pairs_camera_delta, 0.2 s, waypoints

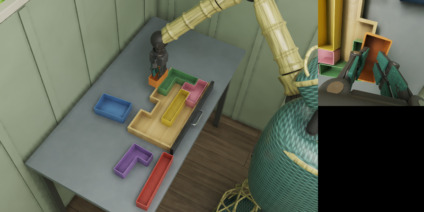R -4 -171 1900, -2 60 80, -84 -44 31, 29. Camera 1553, 2 -61 -80

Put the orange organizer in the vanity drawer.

position x=+6 y=+51 z=-38 rotation rx=-0.5 ry=-1.1 rz=-1.1 grip=+1
